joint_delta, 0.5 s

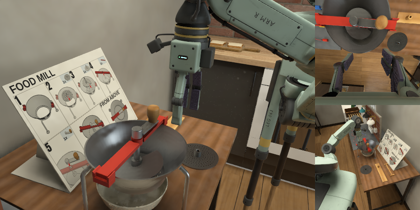R joints -38 124 73 72 62 114 16, 732 -48 251, 3 2 -100, -87 -49 -3, 76. Torso joints 546. Base. Camera 1091 298 497, -58 -69 -44, -78 62 4

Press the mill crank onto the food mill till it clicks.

R331484400668441500460514 B500500500
